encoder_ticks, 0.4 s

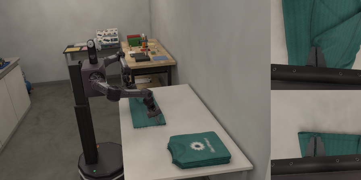R joints 99 66 -116 103 -56 -12 33, 527 -341 32, 33 0 -94, -94 0 -33, 3. L joints 92 48 -110 132 -72 -31 81, 388 156 38, 34 0 -94, 94 0 34, 2. Torso joints 680. Base. Camera 265 -1911 1048, 6 91 -41, 99 -10 -7
3169,2805,731,3215,1415,1915,2429,3,3097,2597,802,3554,1225,1696,2973,2,680,0,0,2048

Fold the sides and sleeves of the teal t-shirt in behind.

3173,2769,737,3176,1365,1961,2438,0,3099,2593,808,3540,1218,1728,2967,0,680,0,0,2048
